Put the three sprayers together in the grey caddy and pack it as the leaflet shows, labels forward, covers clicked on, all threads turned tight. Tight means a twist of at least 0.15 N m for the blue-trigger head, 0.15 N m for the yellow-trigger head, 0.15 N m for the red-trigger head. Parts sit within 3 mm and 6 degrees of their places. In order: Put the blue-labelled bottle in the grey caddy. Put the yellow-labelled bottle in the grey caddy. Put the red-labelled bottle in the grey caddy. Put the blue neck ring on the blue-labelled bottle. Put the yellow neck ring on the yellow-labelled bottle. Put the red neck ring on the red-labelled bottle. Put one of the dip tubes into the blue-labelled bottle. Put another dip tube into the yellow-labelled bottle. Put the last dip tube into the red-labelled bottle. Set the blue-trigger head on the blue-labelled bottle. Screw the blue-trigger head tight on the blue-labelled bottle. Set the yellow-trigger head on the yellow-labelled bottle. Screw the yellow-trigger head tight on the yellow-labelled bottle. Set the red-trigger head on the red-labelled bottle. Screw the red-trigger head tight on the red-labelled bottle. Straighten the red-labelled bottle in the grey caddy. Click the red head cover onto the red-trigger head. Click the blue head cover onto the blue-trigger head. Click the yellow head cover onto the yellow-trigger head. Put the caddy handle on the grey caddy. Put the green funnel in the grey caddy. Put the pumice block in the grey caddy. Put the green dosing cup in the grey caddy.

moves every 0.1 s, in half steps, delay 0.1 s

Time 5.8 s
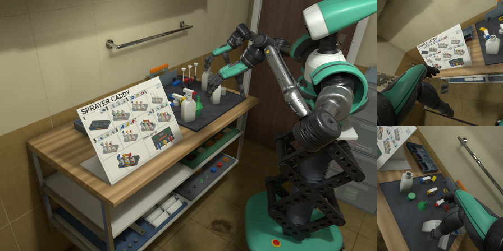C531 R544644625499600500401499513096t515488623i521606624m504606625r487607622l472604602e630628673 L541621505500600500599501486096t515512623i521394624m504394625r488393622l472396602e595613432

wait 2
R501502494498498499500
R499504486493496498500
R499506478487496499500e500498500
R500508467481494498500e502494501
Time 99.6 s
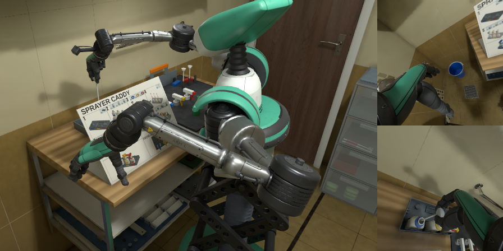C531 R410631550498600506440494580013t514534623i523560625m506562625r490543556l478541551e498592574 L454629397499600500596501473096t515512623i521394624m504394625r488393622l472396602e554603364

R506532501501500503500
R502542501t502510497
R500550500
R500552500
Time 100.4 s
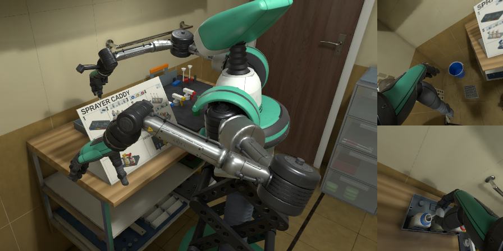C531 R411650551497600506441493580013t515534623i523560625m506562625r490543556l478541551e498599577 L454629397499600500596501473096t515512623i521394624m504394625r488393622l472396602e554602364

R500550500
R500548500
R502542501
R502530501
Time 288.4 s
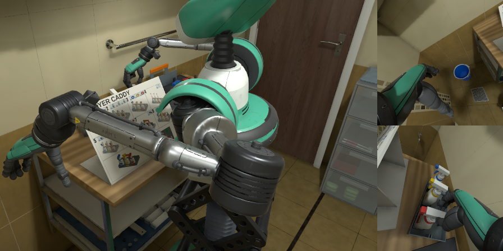C531 R443655588500600500408499461014t510532624i524558625m506562626r490543556l478542551e547605586 L427616381499600500594501466096t515512623i521394624m504394625r488393622l472396602e527579341

Rt511535484m499481491
R500502500500498500500
R500502500500490500500
R499502502501480498500
R499502502500476500500t512535484
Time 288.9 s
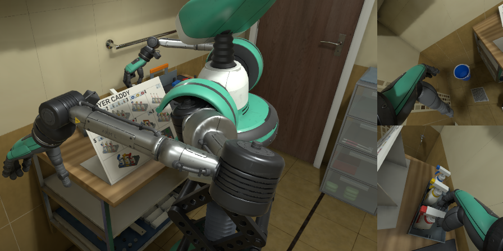C531 R443655588499600500410499456014t511532624i524558625m505562625r490543556l478542551e547606586 L427616381499600500594501465096t515512623i521394624m504394625r488393622l472396602e527579341

R500502500500480500500
R502504501500488500500
R500508500
hold
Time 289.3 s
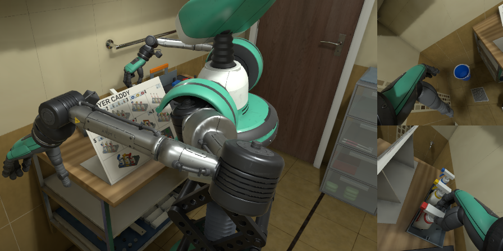C531 R443655588499600500416499446014t515531624i524560625m504560625r490543556l478542551e544607586 L427616381499600500594501465096t515512623i521394624m504394625r488393622l472396602e527579341

R502508501499502497500t506536483i496481492m501484492
hold
hold
R501504503
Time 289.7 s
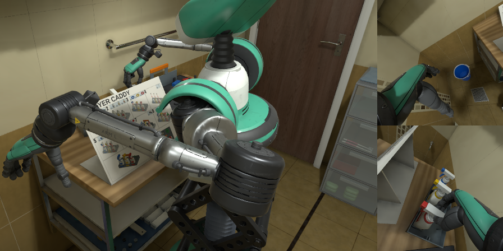C531 R443655588500600500416500446014t516531624i523560625m507560625r490543556l478542551e543607586 L427616381499600500594501466096t515512623i521394624m504394625r488393622l472396602e527579341

R501502503
R500500500t505535483i498481492m498485493
R500500500500502500500
hold
R502498501500506500500
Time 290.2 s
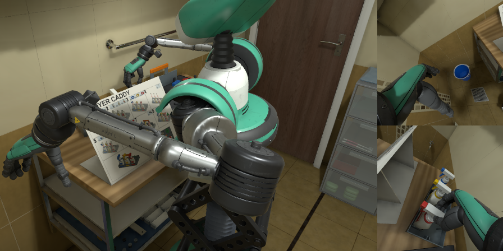C531 R443655588500600500415500447014t516531624i524560625m506560625r490543556l478542551e543607586 L427616382499600500594501465096t515512623i521394624m504394625r488393622l472396602e527579341

R500500500500516500500
R500500500502528501500
R500500500502532501500
R502500501500528500500
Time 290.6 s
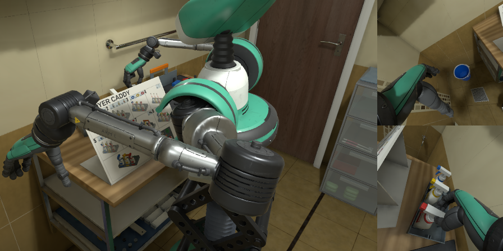C531 R443655588500600500409500459014t514532624i524559625m506561626r490543556l478542551e546606586 L427616382499600500594501466096t515512623i521394624m504394625r488393622l472396602e527579341

R500500500500518500500m499482491
R499500502
hold
hold
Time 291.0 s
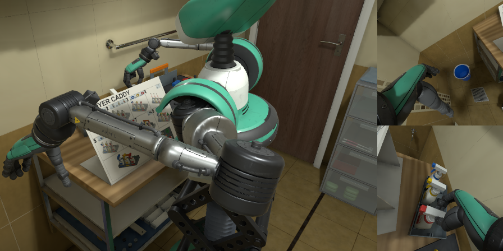C531 R443655588499600500405499469014t512532624i524559625m508562626r490543556l478542551e549605586 L427616381499600500594501466096t515512623i521394624m504394625r488393622l472396602e527579341

R500500500501510498500
R500500500501518498500t510535484i496483493m497481491
R502500501500516500500
R502500501500506500500
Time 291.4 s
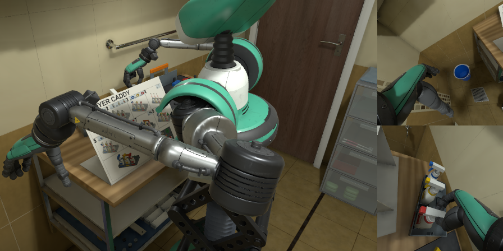C531 R443655588500600500403500476014t511532624i524558625m509562626r490543556l478542551e549605586 L427616382499600500594501465096t515512623i521394624m504394625r488393622l472396602e527579341

R501500503500488500500t513535483i497484493
R499500502500474500500
R500500500498468499500
R500500500498468499500
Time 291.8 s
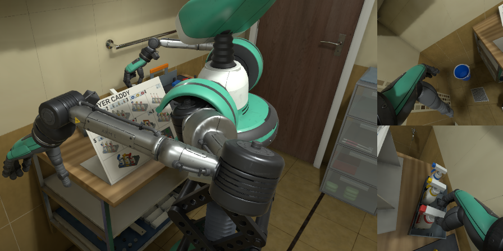C531 R443655588499600500406499465014t513531624i523559625m509562625r490543556l478542551e548605586 L427616381499600500594501466096t515512623i521394624m504394625r488393622l472396602e527579341

R500500500500480500500
hold
hold
hold
hold
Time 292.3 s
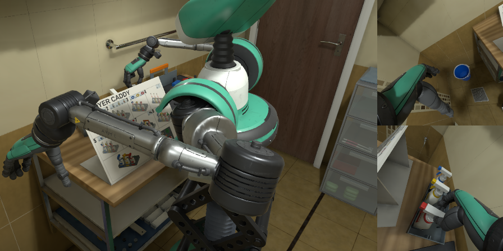C531 R443655588499600500411499454014t516531624i523560625m508561625r490543556l478542551e546606586 L427616382499600500594501466096t515512623i521394624m504394625r488393622l472396602e527579341

R500500500500496500500t504519494i499491497m498491496e497494501
R500502500500490500500t500501500i500499500m500499500
R502500501500490500500t500499500i500501500m500501500
R502498501501494498500t500499500i499501500m501502500
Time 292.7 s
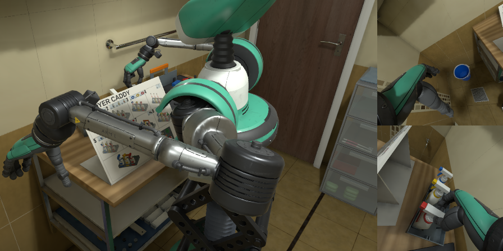C531 R443655588499600500413499450017t516530625i524561626m508561626r490543556l478542551e545606586 L427616381499600500594501466096t515512623i521394624m504394625r488393622l472396602e527579341

R500492500t500499500i499502500m500502500
R498484499t500498500i500502500m500503500
R497472496498502499500t500493499i500509499m499508499r500498504l500499503
R494464495495508497500t499489500i500513500m499513500r500499503
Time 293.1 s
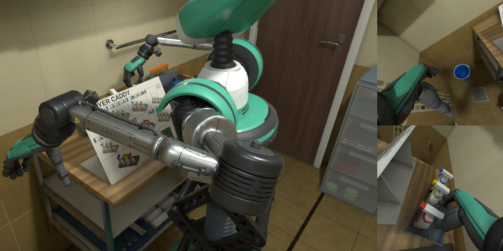C531 R443653588500600500414500449022t516528625i523564626m508564626r490543556l478542551e544606586 L427616382499600500594501465096t515512623i521394624m504394625r488393622l472396602e527579341

R487468486491518495500t499485500i500517500m499516500r500498506l501498506
R481478481489528494500t499484500i501517500m499517500l501499504
R480486478488532494500t500487500i501513500m499513500r500500504l500500503
R480488478488534494500r500500502l500500502
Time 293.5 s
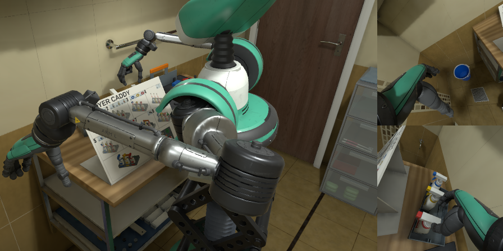C531 R440647584503600493407500462058t515511624i524584625m507584625r490541562l478540557e543605586 L427616382499600500594501466096t515512623i521394624m504394625r488393622l472396602e527579341

R481488476488532494500r500500502
R481488476487532495500r500500502
R480488478486532497500r500500502l501500501
R482488479486532497500r500499501
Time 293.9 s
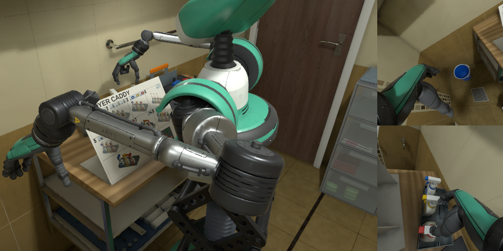C531 R436644579504598482401502485069t515505624i524588626m506588625r490541565l478540558e541605586 L427616382499600500594501466096t515512623i521394624m504394625r488393622l472396602e527579341

R485490481488526498500r500499501
R490494485491520500500l500499501
R493496492496514500500
R497498496498508499500
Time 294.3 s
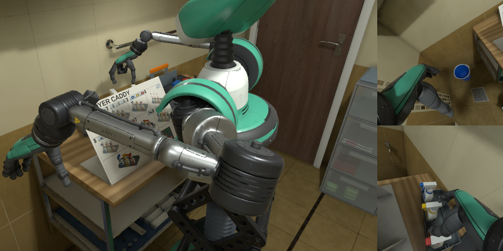C531 R433642575502596474400502502069t515505624i524588626m506589625r490540566l479539559e541605586 L427616382499600500594501466096t515512623i521394624m504394625r488393622l472396602e527579341

hold
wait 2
B499499500
B498494501
B495487503
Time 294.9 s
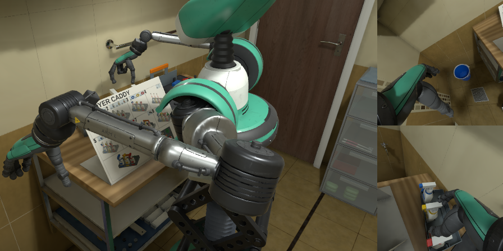C531 R433642575501596473400503504069t515505624i524588626m506589625r490540566l478539560e541605586 L427616382499600500594501466096t515512623i521394624m504394625r488393622l472396602e527579341

B492479504
B490473505
B488467506
B486463507
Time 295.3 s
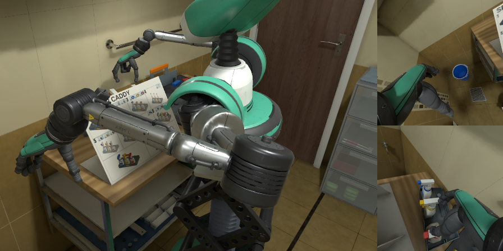C531 R437642580502596473400503503069t515505624i524588626m506589625r490540566l478539560e545605593 L433616387500600500594501466096t515512623i521394624m504394625r488393622l472396602e534579347

B484458507
B483455508
B482452509
B482452509
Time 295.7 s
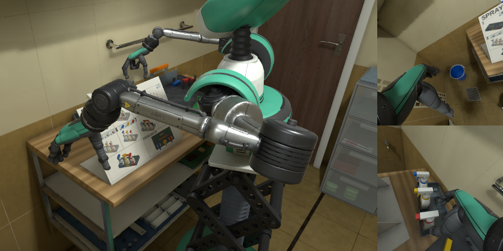C531 R446642592502596473400503501069t515505624i524588626m506589625r490540566l478539560e554605607 L447616398499600500595501468096t515512623i521394624m504394625r488393622l472396602e548579361

B482452509
B483453509
B484455508
B485458507
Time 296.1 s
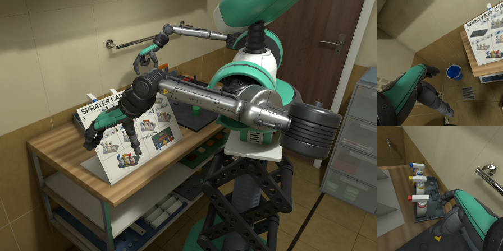C531 R457642606503596473400503498069t515505624i524588626m506589625r490540566l478539560e564605624 L462616413499600500596501471096t515512623i521394624m504394625r488393622l472396602e564579378

B486463507
B488468506
B490474505
R496498495500500500500 B492480503
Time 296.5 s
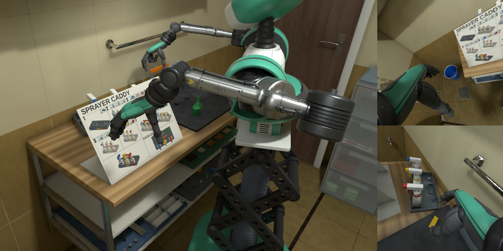C531 R465642618503596473400502496069t515505624i524588626m506589625r490540566l478539560e571605637 L474616425499600500596501473096t515512623i521394624m504394625r488393622l472396602e577579391

B495488502
R498500496
hold
hold
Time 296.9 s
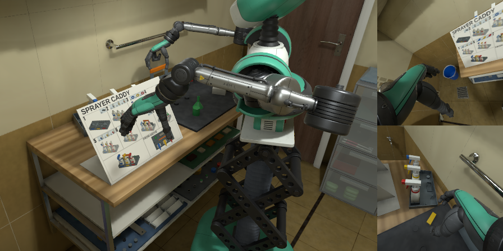C531 R468642622503596473400502496069t515505624i524588626m506589625r490540566l478539560e574605642 L479616429499600500596501474096t515512623i521394624m504394625r488393622l472396602e581579396

hold
hold
hold
hold
